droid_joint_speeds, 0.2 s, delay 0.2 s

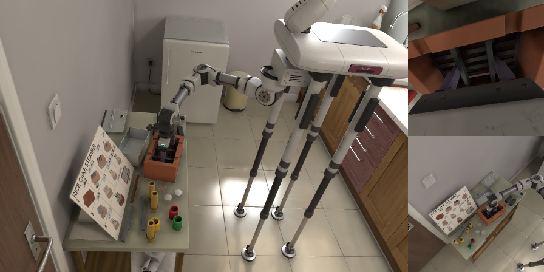R joints 38 85 -100 105 83 -82 77, 713 120 68, 0 1 -100, -17 -99 -1, 74. Torso joints 665. Base. Camera 712 1255 1113, -12 -77 -62, -99 6 12

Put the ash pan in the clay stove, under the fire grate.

[0.00, 0.02, 0.02, 0.01, 0.02, -0.02, 0.00, 0.19, 0.000, 0.000, 0.000, 0.00]
